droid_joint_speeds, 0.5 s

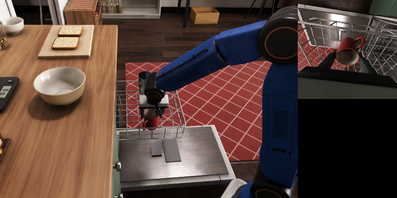R joints -7 12 124 -30 35 76, 865 -70 570, 24 -25 -94, 72 70 0, 81. Camera 344 615 1398, 48 -60 -64, -76 -64 4

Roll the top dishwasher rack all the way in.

[-0.01, -0.01, -0.01, 0.01, 0.02, -0.01, 0.25]
